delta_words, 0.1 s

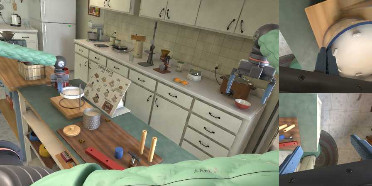R 434 234 640, 0 100 0, 88 0 -48, 110. L -475 613 1224, 0 100 -1, 97 0 26, 2. Base. Camera 749, 6 41 91, 99 -15 0

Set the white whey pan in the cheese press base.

R right 0 tipaway 0 L down 31 tipaway 0 close 2 B500500500
